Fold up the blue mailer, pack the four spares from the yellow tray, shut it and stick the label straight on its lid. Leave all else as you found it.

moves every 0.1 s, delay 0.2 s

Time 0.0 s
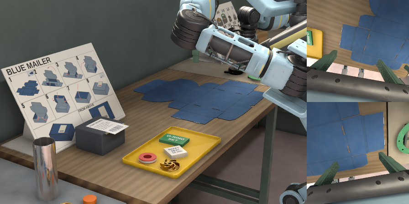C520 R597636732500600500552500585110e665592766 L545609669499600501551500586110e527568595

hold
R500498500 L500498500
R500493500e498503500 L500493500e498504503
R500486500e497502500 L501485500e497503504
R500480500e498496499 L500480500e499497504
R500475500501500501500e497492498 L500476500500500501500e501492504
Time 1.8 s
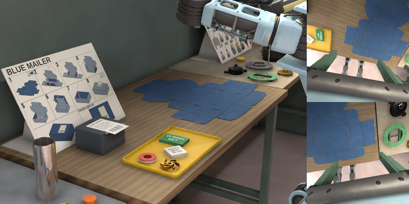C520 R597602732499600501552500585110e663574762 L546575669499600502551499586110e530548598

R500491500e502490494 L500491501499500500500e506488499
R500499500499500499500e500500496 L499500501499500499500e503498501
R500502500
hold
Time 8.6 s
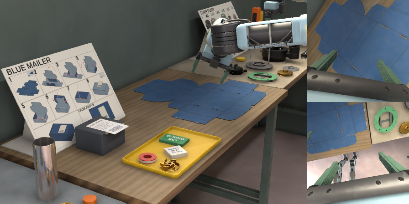C520 R622598728500600500554500584110e689570755 L552636697473588538595531495110e556575600

L498502482493485494500e499496501
L498499484494487496500e499496500
L499500487495489497500e500498500
L500499491497492498500e500497500
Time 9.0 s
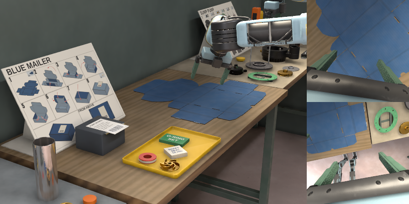C520 R622599728500600500554500584110e689571755 L551637688474594522596523516110e556573601

L500500494498495499500
L500500496498497499500
hold
L500500500
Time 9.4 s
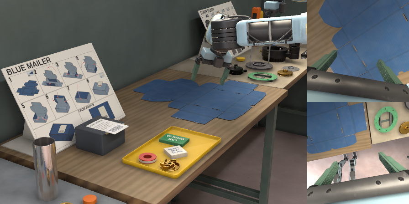C520 R622599728500600500554500584110e689571755 L551636685474595516595522523110e556572601

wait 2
R479518500503489503460e490495499 L500500500500500500460
R458537500507478505460e479496497 L500500500500500500460
R450544500509474506460e472506494 L499501500500500500460
R450543499509474507460e470515491 L499500500500500500460
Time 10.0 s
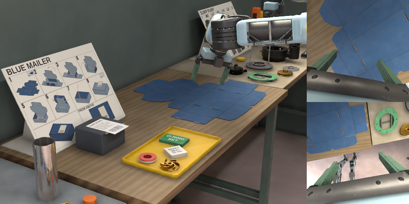C520 R616604729497600503544498590098e684570755 L551636685474595516595522524097e556572601

R449545499509474507460e471519490 L500500500500500500460
R449543499509474507460e473522487 L500499500501500500460
R449543498509474507460e474524485 L500500500500500500460
R453540498508475507467e477520485 L500500500500500500467
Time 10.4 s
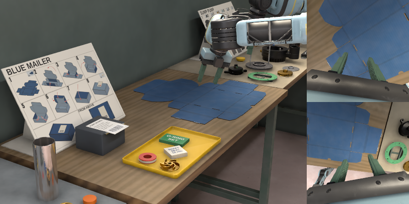C520 R594623729486598513508488599040e671577750 L551636685474595516595522524040e556573600

R470527499505484505500
hold
R499501499501499501500
hold
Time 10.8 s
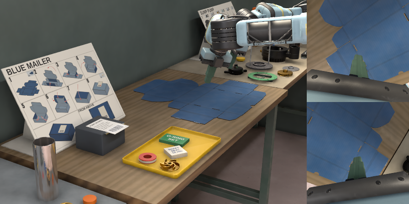C520 R578636728475595516481479596000e665583746 L551636685474595516595522524000e556572600

R500504500 L500504500
R500524500 L499524500
R500546500499500499500 L499545500
R500554500 L499551500500500499500
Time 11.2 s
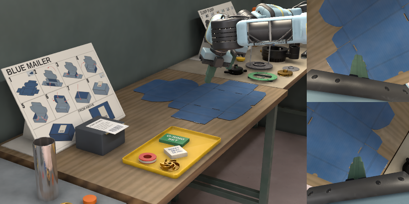C520 R578638728474595517481478596000e665584745 L551638685474595517595522524000e557575601

R499548500 L498545500e509522505
R500534499 L499533500e507514505
R500520499 L500519500
R500509500 L500508499
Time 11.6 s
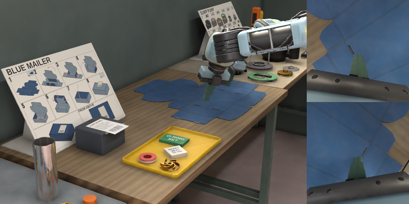C520 R579660728475596516481479596000e665593741 L550659685475595516595521524000e560585603

hold
hold
R501504500 L500505500
R502504497 L502505497499500499500
R510504483499500498500e502501501 L509505484
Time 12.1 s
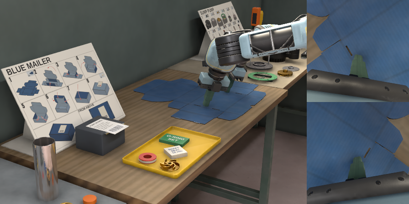C520 R579662728475595516481479596000e665594741 L550661685475595517595521524000e561585603

R519505467498500497500e503503501 L518505468498500498500
R524505458498500497500e504507499 L522506458497500497500
R525506456498500496500e503509497 L523506455497500497500
R524506458497500496500e501509495 L522506456497500497500
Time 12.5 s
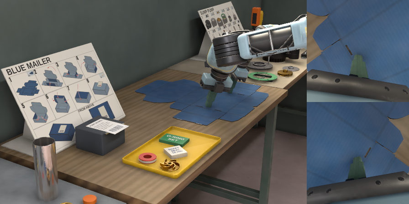C520 R583662720476596516481479596000e666595741 L555660678476596516595520523000e556585594

R523506460 L521506459497500497500
R519506467 L517506467
R514506476 L513506475
R508505486 L508505485
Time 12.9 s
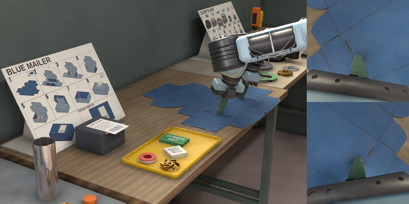C520 R592662704478596515481481596000e666598740 L563661662478596515596518523000e553585582

R504505494
L501505496
hold
R503500498499500498540 L502502496499502501532
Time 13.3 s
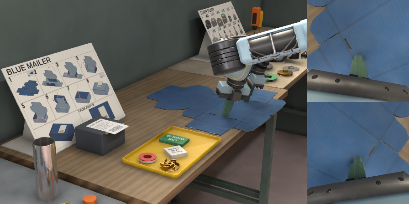C520 R594662700478597514480482596000e666599739 L566661657479597515596518523000e553585580

R505479502498500498540 L505490494504510513500
R507457507496501499540 L511476492509518525500
R508452518488504500529 L514469493512522532500e497491496
R510463524478508499500 L519473493512523533500e500497501
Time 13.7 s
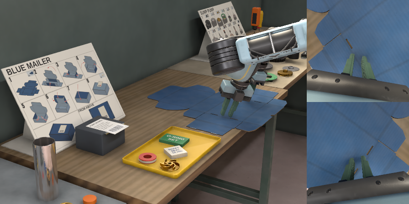C520 R595653701480597512481485597033e667595742 L567656655463590524593535511032e552584578

R508478527473510498500 L525484492512522532500e504510506
R506487526471511499500 L530493491512522531500e508520511
R506493525470511499500 L534498490512522532500e512525516
R505492526470511499500 L536497490513522532500e515525521
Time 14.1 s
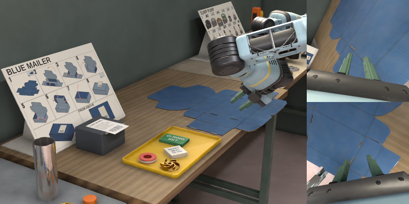C520 R599642712480596478495521598048e683590749 L578649651441559555567574493032e553587580

R505493525471511499500 L539500488512521530500e518528521
R505494523472510499500 L540504487511519527500e520536506
R504492524473510499500 L541508487510517524500e522544484
R504491526471510499500 L542516485509515522500e525547470
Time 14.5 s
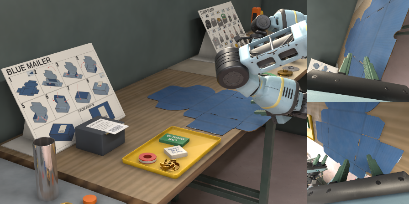C520 R602639723475578443510561579048e692590750 L594649646444520581525597493032e561599586

R505491527470511499500 L532524488507512517500e524540469
R505490529469511499500 L514530496504506509500e520527473
R504491530469511499500 L501527501e513516481
R503490531469511499500 L498514502e505506491
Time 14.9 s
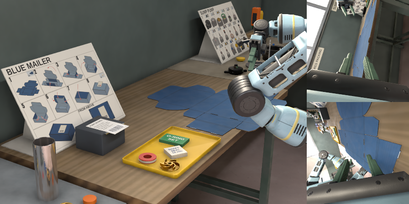C520 R604634735464547420521588542048e693595748 L607659642456499590500600501032e571616574

R503493524476509499500
R501496512489504499500
hold
R500501499500500500500
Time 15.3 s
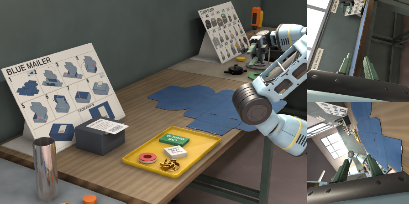C520 R605631745454519413525597508048e688599746 L607662642456499590500600501032e572618572

hold
hold
L494500514e499500496
R500500500 L487500528e500501493
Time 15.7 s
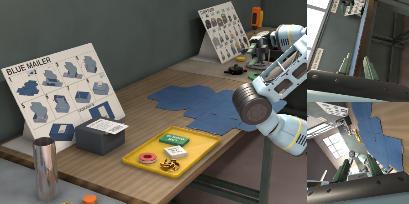C520 R605631745454519413525597508048e688599746 L607662642456499590500600501032e572618572

L483500534e501502493
L484501531e503503494
L490501519e502502496
L497500506
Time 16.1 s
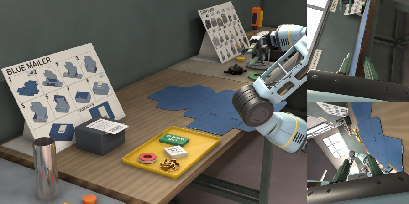C520 R605631745454519413525597508048e688599746 L601662655456499590500600501032e573619570

hold
L501500499500500500468
hold
L500500500
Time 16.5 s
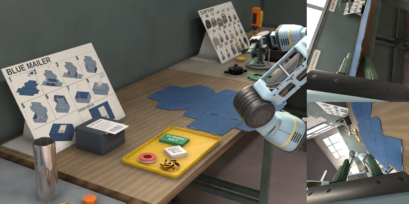C520 R605631745454519413525597508048e688599746 L600662657456499590500600501028e573620569

hold
hold
hold
hold
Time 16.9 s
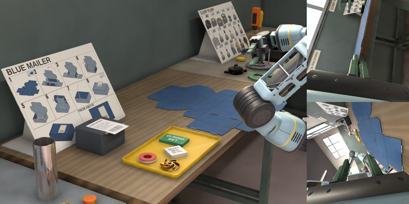C520 R605631745454519413525597508048e688599746 L600662657456499590500600501002e573619569

hold
L501489500504503497500e498498492
L502478500508505494500e496496484
L502477497509507493500e493492483
R500501500 L502481494508510494500e491490482
R500508500 L500483493507512495500e490488480
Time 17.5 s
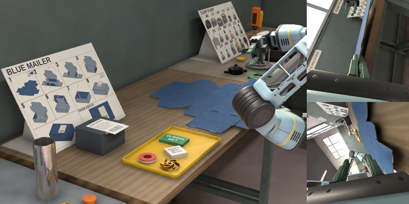C520 R605631745454519413525597508048e688599746 L601655656462495592507599508002e571617564

R499514500 L499486493506512495500e489486482
R499517500 L498487493505512496500e490485483
R500516500 L499489493504511496500e492487482
R500510500 L499493495502507498500e496493488
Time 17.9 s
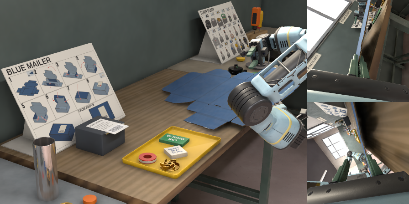C520 R605636745454519413525597508048e685601744 L601649653480489597517598514002e566611556

Le499498496
R500500500 L500499500501500500500
hold
hold
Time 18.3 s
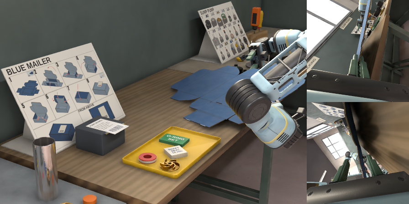C520 R605638745454519413525597508048e684601744 L600647652486488598520597515002e565609553

R492503485 L500500500501500500500
R484507469
R480508461
R480507463e501508494
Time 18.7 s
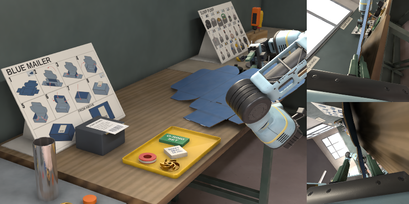C520 R602640738454519413525596508048e685604743 L600647652486487598520597515002e565609553

R481508463e498507494
R483508466e496508493
R489506478e497506495
hold
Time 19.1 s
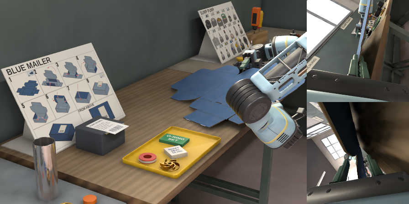C520 R593644722454519413525597509048e685607740 L600647652486487598520597515002e565609553

R500500500
R500499501500500500460
R500500500500500500460
R500500500500500500460 L500500500
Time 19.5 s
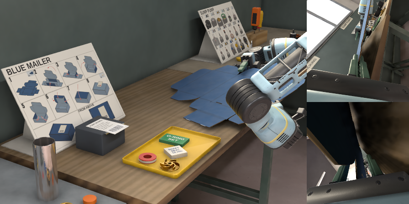C520 R592644720454519413525597509047e684608739 L600647652486487598520597515002e565609553

R500500500500500500467
hold
hold
hold
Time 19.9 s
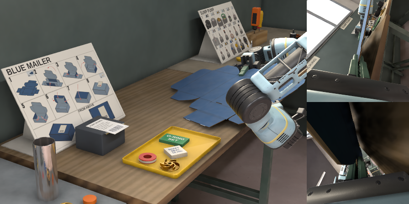C520 R592644720454519413525597509002e684608739 L600647652486487598519597515002e565609553

hold
R498501501507497509500 L498500502491502495500
R496502502515495518500 L497501504480505490500
R495502501518494521500 L495501505476505487500
R495502499518493522500 L496501505476504487500e481469502
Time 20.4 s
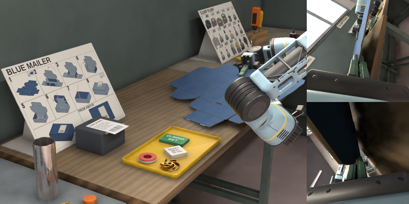C520 R591644721455523414512597519002e683608739 L600648653489502599526596501002e562604551

R495502498518493522500 L496501507475503486500
R495503498518493522500 L497503508475502486500
R495504498517494521500 L496503509476501486500
R494507498515494521500e499501498 L496503509476500485500e481453540
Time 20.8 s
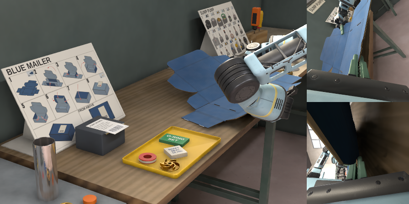C520 R589645721455532416480588544002e683608739 L598648655497539592543583466002e554590554

R493508498514494521500 L495503511476499484500e485447547
R492508497514494521500 L494505511476498484500e491446549
R491509496514494521500 L494506511476497483500e498445551
R490508496514493521500 L494505511477496482500e506444552
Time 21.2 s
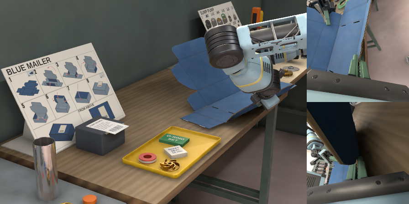C520 R587649720454537419452566558002e682609738 L595650659507569572560555442003e548569573

R491505497511494518500 L494503510482496485500e512452546
R493504497509496515500 L495503507486497487500e515462540
R494504496508496512500 L496503505488497489500e517469537
R495503497506497510500 L497502505489497491540e516475531
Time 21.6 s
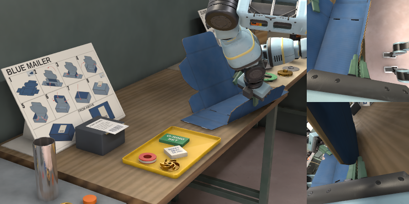C520 R583652719452539422433541562002e680611736 L592651663520583552572523435003e552548593

R497501499504498506500 L498500504494499494540e511486519
L498500502499500498540e505494508
R499502499 L498500501500500500536e502497503
hold
